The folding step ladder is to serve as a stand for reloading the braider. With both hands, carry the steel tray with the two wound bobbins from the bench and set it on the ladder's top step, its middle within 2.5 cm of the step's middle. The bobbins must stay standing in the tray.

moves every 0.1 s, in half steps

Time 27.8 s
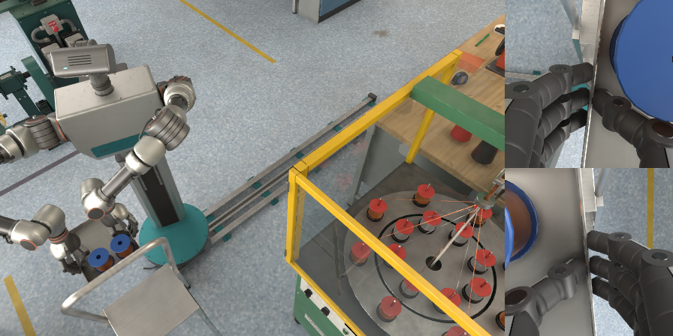C552 R332798387505597478421490439000t500491644i523506646m500506646r477506646e252714411 L371797418521597491424510436000t500510644i523495646m500495646r477495646e426700451

hold
hold
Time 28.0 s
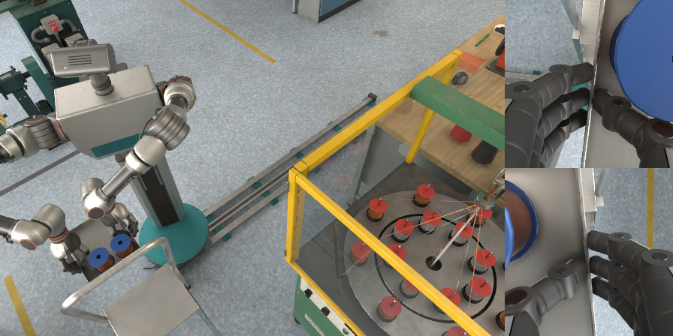C552 R332798387505597478421490439000t500491644i523506646m500506646r477506646e252714411 L371797418521597491424510436000t500510644i523495646m500495646r477495646e426700451

R500500500 L500500500
R502512499 L502510499
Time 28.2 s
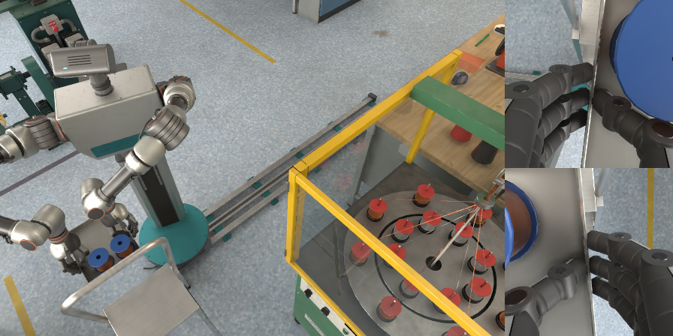C552 R332798387505597478421490440000t500491644i523506646m500506646r477506646e252714411 L371798418521597491424510436000t500510644i523495646m500495646r477495646e426700450

R505526496 L505524496
R507540491 L507542491
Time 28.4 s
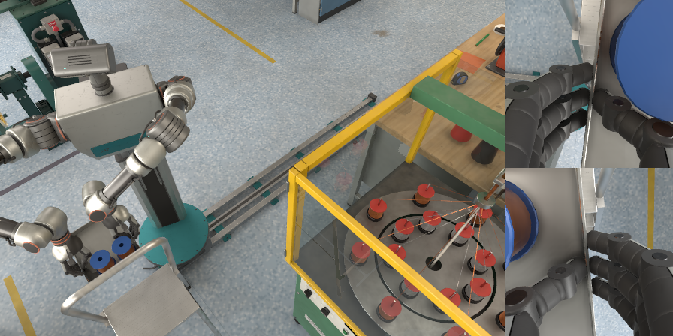C552 R333802387505597478421490439000t500491644i523506646m500506646r477506646e253715410 L372801418521597491424510436000t500510644i523495646m500495646r477495646e426701450

R510554488 L509556488e504552482
R512570485 L512570485e511568479
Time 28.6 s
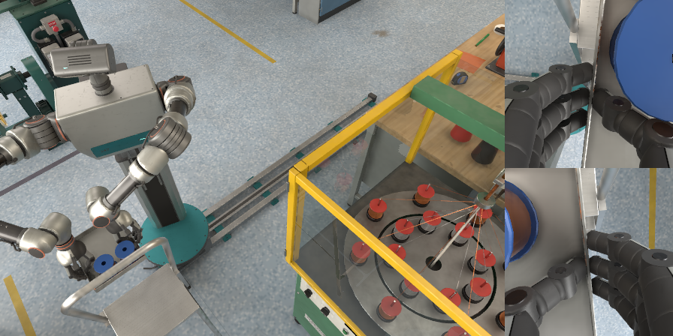C552 R334809385504597478421490439000t500491644i523506646m500506646r477506646e255718408 L373809416521597491424511436000t500510644i523495646m500495646r477495646e426707448

R513582484 L515582484e514578480
R515588484 L515586484e508584482
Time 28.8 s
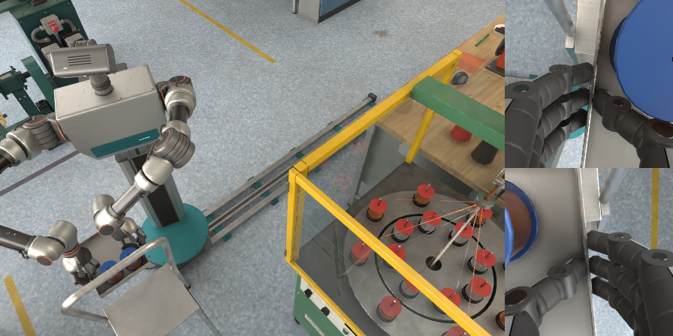C552 R336818383504597478421490439000t500491644i523506646m500506646r477506646e259722405 L374818414521597491424511436000t500510644i523495646m500495646r477495646e428715446

R515588484 L515586484e512586487
R515586484 L515586484e512586491
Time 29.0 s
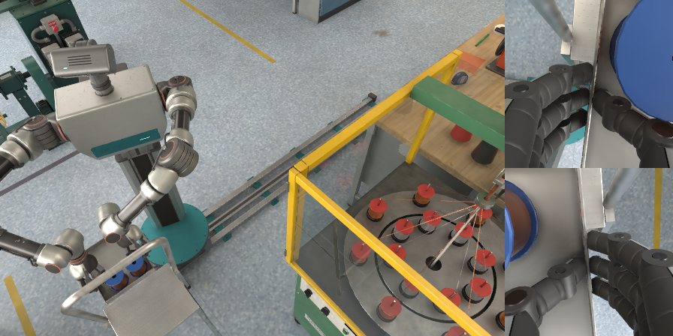C552 R337828381504597478421490439000t500491644i523506646m500506646r477506646e263727403 L376828412521597491424511436000t500510644i523495646m500495646r477495646e429725444

R515586484 L513588484e509588495
R515588482 L515588482
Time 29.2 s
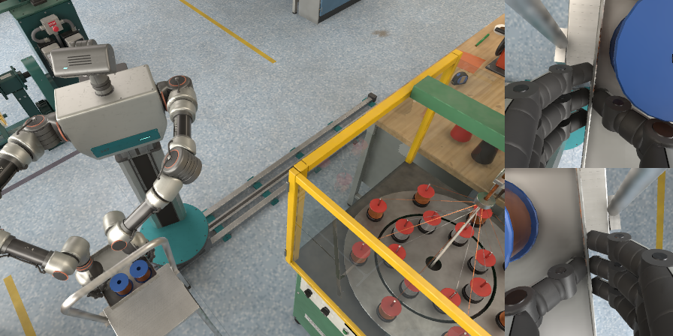C552 R339838379504597478421490439000t500491644i523506646m500506646r477506646e268732401 L378838410521597491424511436000t500510644i523495646m500495646r477495646e430735443

R515588482e529570492 L515586482e501580504
R515586482e528574496 L513586483e498586507
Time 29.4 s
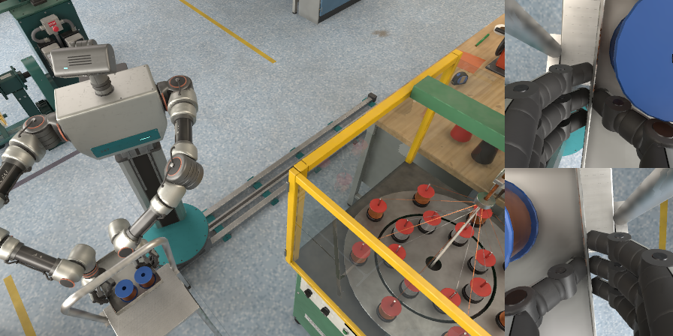C552 R341848377504597478421490439000t500491644i523506646m500506646r477506646e271740400 L379848408521597491424511436000t500510644i523495646m500495646r477495646e430744444

R513586484e533564497 L513584484498498501500e498584511
R512574487497498499500 L512574487
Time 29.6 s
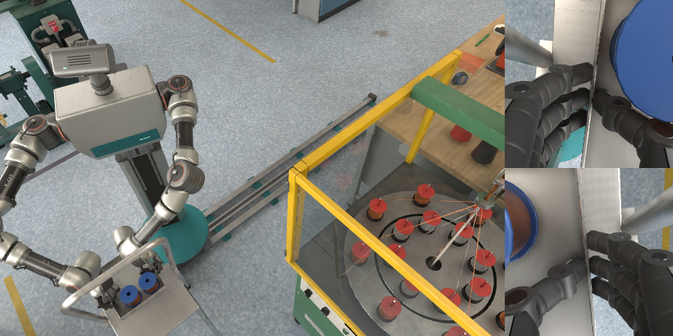C552 R342858375504597478421490439000t500491644i523506646m500506646r477506646e275747399 L381858406521597491424511435000t500510644i523496646m500495646r477495646e429754445

R510560488 L511560490
R507546491 L507544491
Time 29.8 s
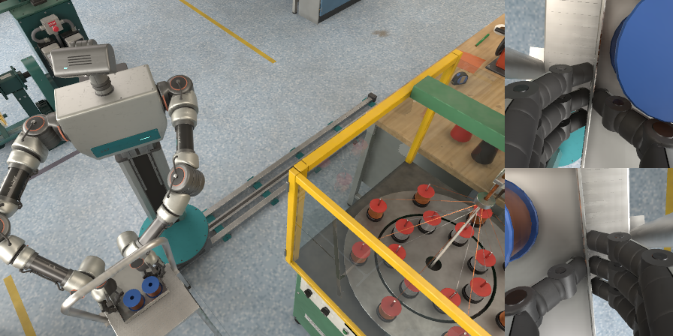C552 R343864374504597478421490439000t500491644i523506646m500506646r477506646e278752399 L382864405521597491424511435000t500510644i523496646m500495646r477495646e428759446

R506532493 L504530494
R503514497 L503514497
